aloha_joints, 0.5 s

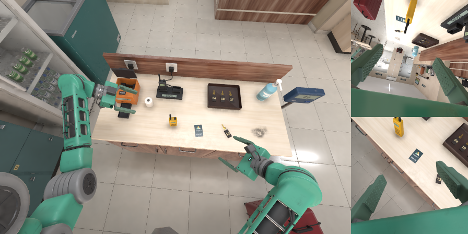R joints 2 -28 62 73 78 -116 131, 457 -98 294, 16 62 -77, 98 0 21, 104. L joints 52 -38 72 64 105 -134 143, 368 396 299, 50 -64 -59, 76 65 -5, 104. Torso joints 561. Base. Camera 245 35 879, 30 23 -93, 61 -79 0
[0.905, -0.670, 1.261, 1.125, 1.830, -2.342, 2.488, 1.00, 0.031, -0.483, 1.078, 1.267, 1.360, -2.032, 2.281, 1.00, 0.561, 0.000, 0.000, 0.000]

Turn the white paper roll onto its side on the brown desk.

[0.906, -0.673, 1.260, 1.128, 1.829, -2.340, 2.486, 1.00, 0.030, -0.482, 1.078, 1.266, 1.359, -2.033, 2.282, 1.00, 0.561, -0.005, 0.008, -0.255]
